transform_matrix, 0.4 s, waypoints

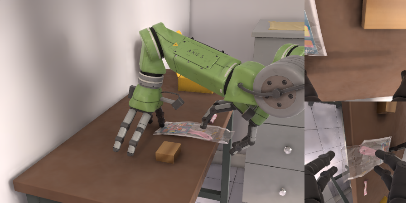R 510 91 794, 59 18 -79, 75 23 61, 80, tips 19 -48 147, 18 48 147, -18 48 147, -18 -48 147. L 661 234 790, 13 14 -98, -33 94 9, 126, tips 18 101 127, 18 -102 129, -18 -103 128, -18 100 130. Base. Camera 138 773 1175, 62 -70 -35, -76 -65 -3
right matrix: -0.295 0.753 0.588 0.510 0.955 0.234 0.180 0.091 -0.002 0.615 -0.789 0.794; gripper: 0.080; thumb: 0.019 -0.048 0.147; index: 0.018 0.048 0.147; middle: -0.018 0.048 0.147; ring: -0.018 -0.048 0.147
left matrix: -0.936 -0.327 0.134 0.661 -0.309 0.941 0.137 0.234 -0.171 0.087 -0.982 0.790; gripper: 0.126; thumb: 0.018 0.101 0.127; index: 0.018 -0.102 0.129; middle: -0.018 -0.103 0.128; ring: -0.018 0.100 0.130
base: 0.000 0.000 0.000

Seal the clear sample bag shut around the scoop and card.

right matrix: -0.262 0.760 0.596 0.534 0.965 0.204 0.164 0.092 0.003 0.618 -0.786 0.803
left matrix: -0.937 -0.323 0.137 0.661 -0.305 0.943 0.134 0.235 -0.172 0.084 -0.981 0.786; thumb: 0.018 0.102 0.126; index: 0.018 -0.102 0.128; middle: -0.018 -0.103 0.129; ring: -0.018 0.102 0.128
